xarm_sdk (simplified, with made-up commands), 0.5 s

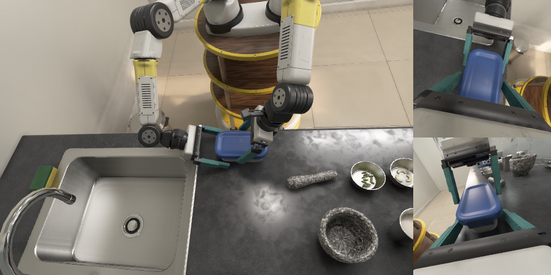R 713 -101 24, 0 91 -41, 100 -1 0, 110. L 713 -42 63, -1 -50 -86, -100 2 0, 110. Camera 1130 11 803, -50 -20 -84, -9 98 -18
right.set_servo_cartesian([713.2, -100.8, 23.7, -179.6, -66.0, 89.3])
right.set_gripper_position(847)
left.set_servo_cartesian([713.4, -42.3, 63.2, 179.9, -30.3, -91.3])
left.set_gripper_position(849)

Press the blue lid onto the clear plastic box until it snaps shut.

right.set_servo_cartesian([706.9, -152.6, 73.3, -179.9, -65.9, 89.6])
left.set_servo_cartesian([704.4, -19.2, 118.2, 179.9, -30.3, -91.3])
